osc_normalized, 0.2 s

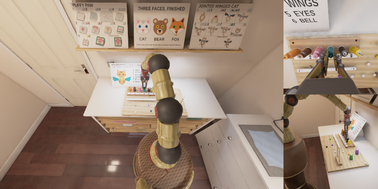R 663 -246 997, -1 0 -100, -51 -86 0, 17. Base. Camera 44 151 1812, 52 -30 -80, -50 -87 0

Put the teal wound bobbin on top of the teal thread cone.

[0.001, -0.001, 0.002, 0.000, 0.000, 0.000, 0.54, 0.000, 0.000, 0.000]
